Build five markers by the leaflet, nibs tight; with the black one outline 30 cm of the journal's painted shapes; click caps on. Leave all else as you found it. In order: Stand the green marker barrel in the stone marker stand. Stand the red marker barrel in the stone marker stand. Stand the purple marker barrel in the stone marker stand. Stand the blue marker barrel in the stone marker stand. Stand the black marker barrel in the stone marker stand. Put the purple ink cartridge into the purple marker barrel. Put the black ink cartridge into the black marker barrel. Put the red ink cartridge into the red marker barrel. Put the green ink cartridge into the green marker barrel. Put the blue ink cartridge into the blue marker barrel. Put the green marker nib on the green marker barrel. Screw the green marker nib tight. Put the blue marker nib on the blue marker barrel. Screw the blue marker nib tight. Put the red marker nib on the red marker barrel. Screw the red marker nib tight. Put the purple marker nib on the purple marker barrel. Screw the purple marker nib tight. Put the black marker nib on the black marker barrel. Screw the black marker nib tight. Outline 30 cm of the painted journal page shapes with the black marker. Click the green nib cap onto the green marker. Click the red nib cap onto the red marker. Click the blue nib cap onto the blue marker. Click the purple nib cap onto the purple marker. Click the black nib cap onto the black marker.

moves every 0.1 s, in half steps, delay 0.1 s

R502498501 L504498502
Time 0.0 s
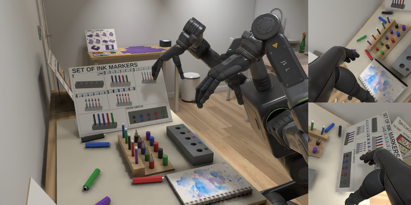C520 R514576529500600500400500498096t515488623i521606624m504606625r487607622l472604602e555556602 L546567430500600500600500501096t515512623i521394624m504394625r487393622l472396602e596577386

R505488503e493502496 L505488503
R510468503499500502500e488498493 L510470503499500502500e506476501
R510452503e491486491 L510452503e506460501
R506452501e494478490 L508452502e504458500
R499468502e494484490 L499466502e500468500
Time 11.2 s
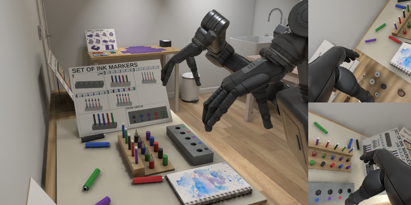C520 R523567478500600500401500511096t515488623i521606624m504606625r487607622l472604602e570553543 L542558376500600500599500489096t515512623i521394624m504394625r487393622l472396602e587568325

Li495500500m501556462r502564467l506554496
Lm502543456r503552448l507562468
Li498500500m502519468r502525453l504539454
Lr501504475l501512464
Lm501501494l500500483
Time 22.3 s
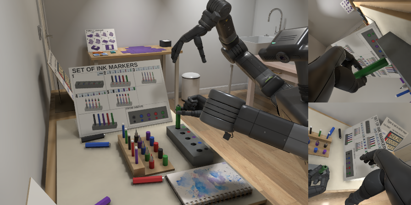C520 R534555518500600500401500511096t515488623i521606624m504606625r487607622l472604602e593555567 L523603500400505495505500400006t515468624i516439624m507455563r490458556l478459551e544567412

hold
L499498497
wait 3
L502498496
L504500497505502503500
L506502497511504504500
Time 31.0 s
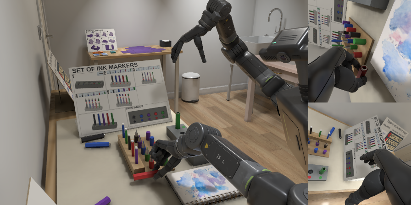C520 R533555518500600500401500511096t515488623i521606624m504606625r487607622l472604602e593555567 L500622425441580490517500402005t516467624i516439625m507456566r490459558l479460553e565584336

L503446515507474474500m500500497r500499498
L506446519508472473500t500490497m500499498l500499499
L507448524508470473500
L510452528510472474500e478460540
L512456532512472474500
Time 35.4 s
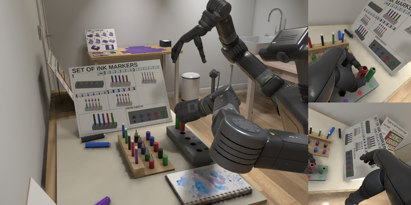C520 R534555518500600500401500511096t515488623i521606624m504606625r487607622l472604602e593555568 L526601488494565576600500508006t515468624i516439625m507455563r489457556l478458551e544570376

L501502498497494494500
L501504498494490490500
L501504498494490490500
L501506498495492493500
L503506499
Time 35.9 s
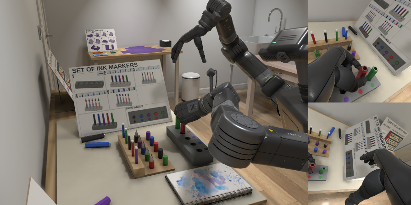C520 R534555518500600500401500511096t515488623i521606624m504606625r487607622l472604602e593555568 L526603488493568573599494515006t515468624i516439625m507455563r489457556l478458551e544569378

L502506496t502490497
L502506496
L501504498
L503506499
L503508499t500489497i501511496
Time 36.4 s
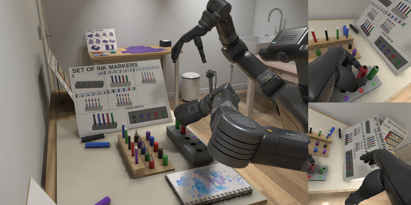C520 R534555518500600500401500511096t515488623i521606624m504606625r487607622l472604602e593555568 L526604488493568573599494516006t516468624i516439625m507455563r489457556l478458551e543570379

L501498498t500486496i501514495
Lt500484495i502516494
hold
hold
L504498497
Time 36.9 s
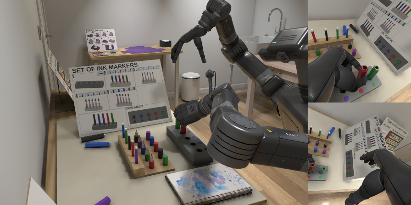C520 R533556518500600500401500511096t515488623i521606624m504606625r487607622l472604602e593555568 L526604488493568573599493516005t516468624i516439625m507455563r489457556l478458551e543570379

hold
Lt500486495i502513495m500499499
L503494499500502500500t499490497i501509497
L503488499501504503500
L501486498502510505500
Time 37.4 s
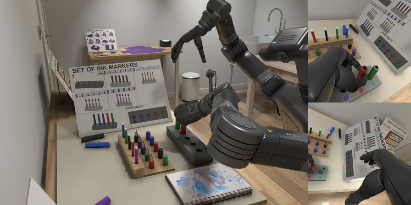C520 R533556518500600500401500511096t515488623i521606624m504606625r487607622l472604602e593555568 L526604488494568573599493515006t516468624i516439625m507454562r489457556l478458551e543570379

L502490496502516508500
L502496496502516508500
L502498496503512506500
hold
hold
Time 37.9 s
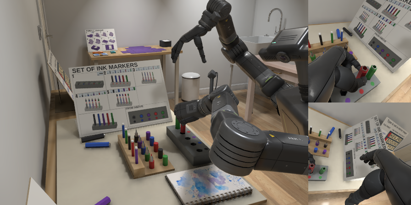C520 R533555518500600500401500511096t515488623i521606624m504606625r487607622l472604602e593555568 L526603488498567574600499504006t515468624i516439625m507454562r489457556l478458551e544572375

hold
L500498500
L498500499502500496500
L498504499
L501504498
L501506498
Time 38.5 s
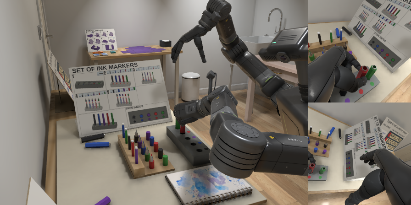C520 R533555518500600500401500511096t515488623i521606624m504606625r487607622l472604602e593555568 L526604488499566575600497504006t515468624i516439625m507454562r489457556l478458551e543573375

L503506499
L501506498
L501504498
L501506498
L503508499
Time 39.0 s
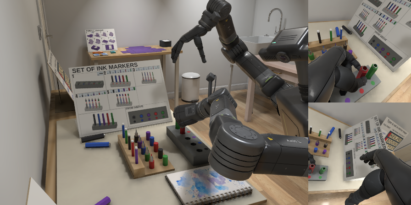C520 R534555518500600500401500511096t515488623i521606624m504606625r487607622l472604602e593555568 L526605488499566575600497504006t515468624i516439625m507454562r489457556l478458551e543574375

L503510499498500499500
L501510498e499500497
L501508498
L502508496
L502510496
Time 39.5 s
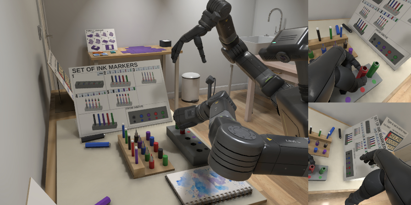C520 R534555518500600500401500511096t515488623i521606624m504606625r487607622l472604602e593555568 L526608488499567574600497504006t515468624i516439625m507454562r489457556l478458551e543575375

L501510498
L501506498
hold
hold
Lt500490497i501508498
Lt500496499i500504499
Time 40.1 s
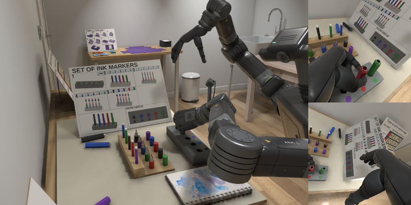C520 R534555518500600500401500511096t515488623i521606624m504606625r487607622l472604602e593555568 L526610488499567574600497504006t515468624i516439625m507454562r489457556l478458551e542576375

Lt500501500i500500499
Li500499500
Lt500502500i500498500
Lt500502500i500498500
Lt500504500i500497500
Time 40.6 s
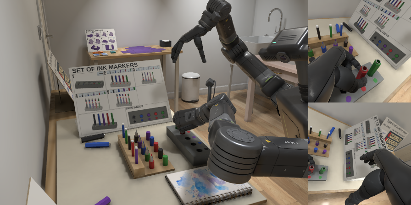C520 R534555518500600500401500511096t515488623i521606624m504606625r487607622l472604602e593555568 L526610488499567574600497504009t515470624i515437625m507454562r489457556l478458551e542576375

Lm500500502r500502502l500501502
Li500497501m500502507r500501504l501502503
L502496492t500503500i500496500m500502508r501503505l501502505
L503492479m500501504r500501506l501501503
L503484458500502500500m500502504
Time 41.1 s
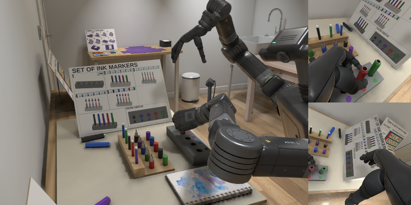C520 R533556518500600500401500511096t515488623i521606624m504606625r487607622l472604602e593555568 L526610488499567574600497504014t515474624i515433625m507456568r490459559l478460554e542576375

L501480439496506500500m500501504r500500504l500500502e526484437
L492480418488512500500m499500505e538480418
L483486402483516502500m500499502r500500502e549484406
L469492394480520503500m500499501r500500502l500500502
L458494393480522503500r500500501
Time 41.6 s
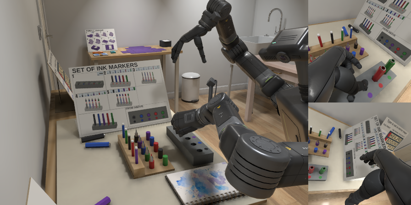C520 R534555518500600500401500511096t515488623i521606624m504606625r487607622l472604602e593555568 L524607471504572569600498497017t515476624i515430625m506457574r490460565l478461557e550573358

L448498396478522502500
L440500401477520504500l501500501
L436502405478520506500e528508465
L432504408478522506500e521508475
L428504410477522508500
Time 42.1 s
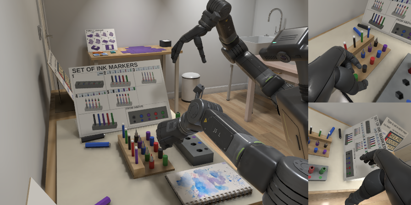C520 R533556518500600500401500511096t515488623i521606624m504606625r487607622l472604602e593555568 L511608445513583554598498480017t515476624i515430625m507457574r490460566l479461559e561575341

L426506411477522508500
L425510416479520509500
L423508416479520509500
L421510420478520511500
L420510422480520512500e479504522
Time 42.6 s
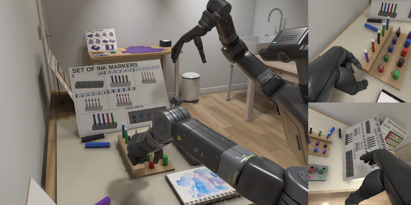C520 R533555518500600500401500511096t515488623i521606624m504606625r487607622l472604602e593555568 L492610422515592535593499463017t515476624i515430625m507457574r490460566l479461559e562579340

L419514423480520512500
L418514425479520514500
L419518428481520514500
L419522431482520513500
L426526439483518514500
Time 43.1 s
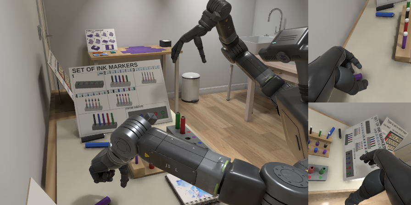C520 R533555518500600500401500511096t515488623i521606624m504606625r487607622l472604602e593555568 L471614402511598517585500447017t515476624i515430625m507457574r490460566l479461559e555581347

L439530453484516512500
L457530465488512509500
L477526480492508507500
L490518490
hold
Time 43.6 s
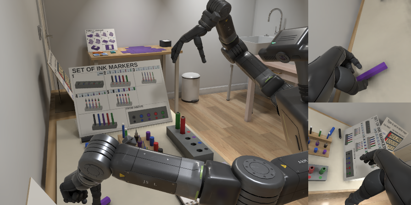C520 R533555518500600500401500511096t515488623i521606624m504606625r487607622l472604602e593555568 L456622390504600505578500437017t515476624i515430625m507457574r490460566l479461559e547585359

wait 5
L504496502
hold
hold
hold
L504508500499500502500
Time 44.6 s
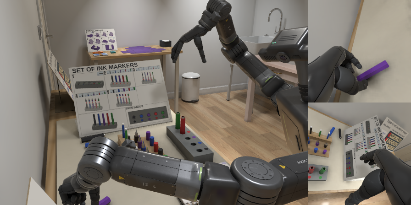C520 R533555518500600500401500511096t515488623i521606624m504606625r487607622l472604602e593555568 L456623390503600504578500437017t515476624i515430625m507457574r490460566l479461559e547585359

L506520501t500497500
L504524500t500492500i500506500
L503518499t500488500i500510501
L502510501t500493500i500510501
Lt500496500i500504500
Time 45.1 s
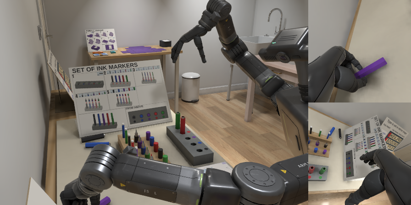C520 R533555518500600500401500511096t515488623i521606624m504606625r487607622l472604602e593555568 L456627390503600504578501437008t515469625i515436626m507457574r490460566l479461559e548587357

Lt501495498i501506498
Lt502485495i503514494m500500498r500500498l500500498
Lt503477491i504523491m500500497r500500497
Lt503475491i504522491m500500497l501500497
Lt502475491m500500497r500500497
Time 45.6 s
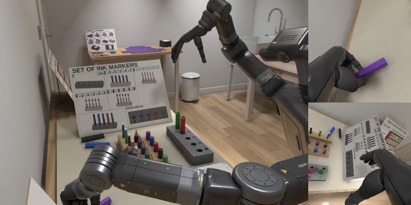C520 R534555518500600500401500511096t515488623i521606624m504606625r487607622l472604602e593555568 L456627390503600504578500437005t515468624i516440625m507456572r490460564l479461558e548588357

L504494502t502479493i502517494m500500497r500500497l501499498e498490504
L504482502t502482494i500514495m500500497l500500498
L513466509495504504500t503483494i500513495m500500497r500500497l500500498
L530456521487508511500t503485495i502512496m500500497l500500498
L549454536481512517500i502511496m500500497r500499497l500499498
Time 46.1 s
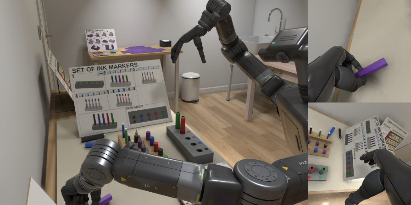C520 R533556518500600500401500511096t515488623i521606624m504606625r487607622l472604602e593555568 L457624391501600502576500436005t515468624i516439625m507456567r490460560l479460554e548585357

L564458549479516522500t502486496i502511497m500500497l500499498
L573464558478518524500i501510497r500499498l500499498
L577470563477520526500t502487496m500499498r500499498
L579472564477520526500l500499499e528472474
L579474564477520526500r499499499
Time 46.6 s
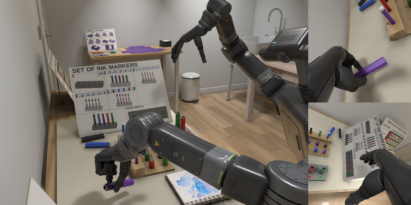C520 R534555518500600500401500511096t515488623i521606624m504606625r487607622l472604602e593555568 L473615403480596483566501425005t515468624i515439625m507456563r490459557l478459552e557579345

L578476566478518527500t501487496r499498499
L577480567480518528500
L577480567480518528500
L577480567482520529500
L576482569483520532500e493476517
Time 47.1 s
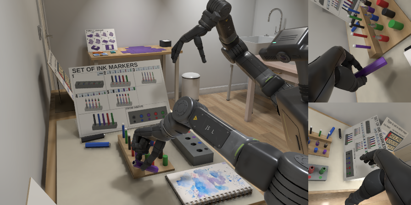C520 R533555518500600500401500511096t515488623i521606624m504606625r487607622l472604602e593555568 L491609420453584472553501415005t515468624i515439625m507455563r490457556l478458551e561573343

L574484568483520532500
L573484570483518532500
L571484571485518531500
L570484572487520532500
L568486572488520534500e471476562
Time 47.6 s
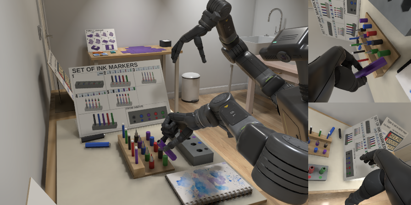C520 R533555518500600500401500511096t515488623i521606624m504606625r487607622l472604602e593554568 L508604437428563471538501407005t515468624i515439625m507455563r490457556l478458551e558567350

L567486573488518534500e468472576
L564486574488518534500e468472587
L561486577491518534500e469478595
L556490576492518535500e471482598
L550492580494520536500e476486601
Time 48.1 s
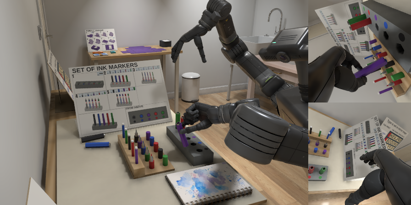C520 R534555518500600500401500511096t515488623i521606624m504606625r487607622l472604602e593554567 L523600457409535480522501402005t515468624i515439625m507455563r490457556l478458551e550561369

L543492580495520534500
L535498574496516532500
L523504563496514528500
L514512544498510520500
L506518522500506512500e494512536
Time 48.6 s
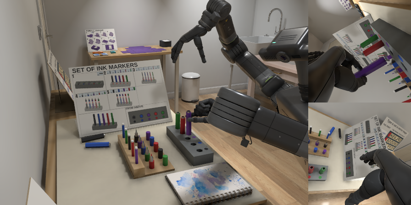C520 R533556518500600500401500511096t515488623i521606624m504606625r487607622l472604602e593555568 L531599476401509493507500400005t515468624i515439625m507455563r490457556l478458551e545560393

L503518506
L502510501499502502500
hold
L501498498
hold
hold
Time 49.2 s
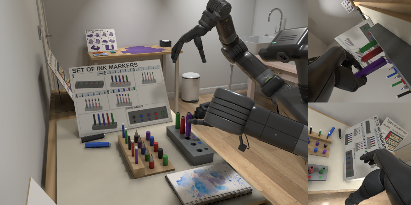C520 R534555518500600500401500511096t515488623i521606624m504606625r487607622l472604602e593555567 L531602478400505495505500400005t515468624i515439625m507455563r490457556l478458551e544561398

hold
L500498496t500488496i502510497
hold
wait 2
L502500496
L500504496503504499500
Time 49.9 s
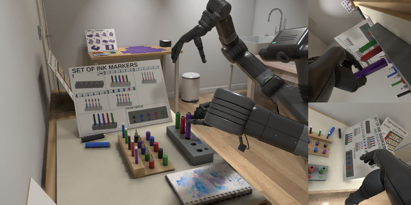C520 R534555518500600500401500511096t515488623i521606624m504606625r487607622l472604602e593555567 L531602478400505495505500400005t515468624i516439625m507455563r490457556l478458551e544561398

L500506496504504500500
L502506496
L501506498
L503506499
L501506498
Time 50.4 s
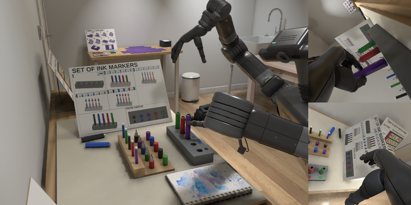C520 R533556518500600500401500511096t515488623i521606624m504606625r487607622l472604602e593555567 L531604478400505497503502400005t514468624i516439625m507455563r490457556l478458551e544563397

L502504496
L502506496
L501508498
L501508498
L501506498
